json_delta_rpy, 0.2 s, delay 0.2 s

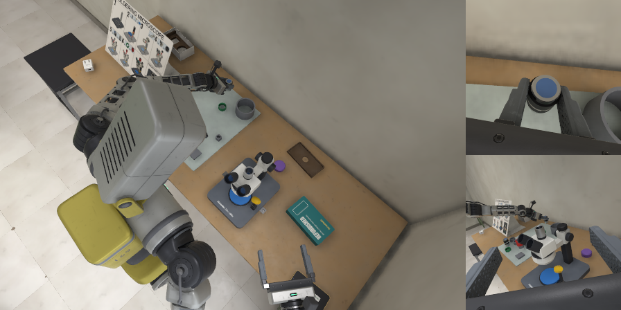R 253 -348 360, 55 83 -7, 83 -56 -1, 110. L 671 341 87, 79 -5 -62, -6 -100 0, 35. Base. Camera 45 -296 1170, 33 28 -90, 75 -65 7

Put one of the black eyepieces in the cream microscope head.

{"left": {"position": {"x": 0.3, "y": 0.7, "z": 0.4}, "grip": 0.23}}
